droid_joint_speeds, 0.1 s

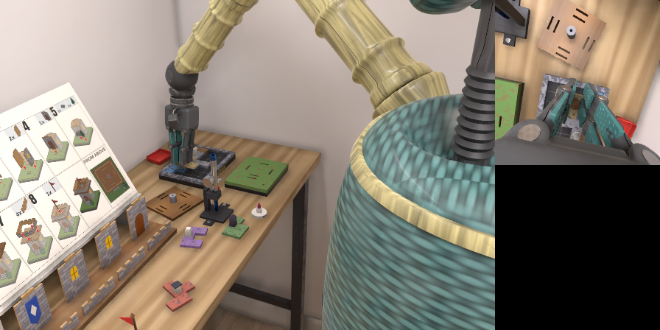R joints 132 22 -10 86 3 -46 -113, 789 -490 900, 0 17 -99, 100 -4 -1, 15. Torso joints 617. Base. Camera 43 556 1574, 40 -78 -49, -90 -44 -3

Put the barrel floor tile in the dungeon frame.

[-0.10, 0.00, 0.03, -0.02, -0.03, 0.02, -0.03, 0.91, 0.000, 0.000, 0.000, 0.00]
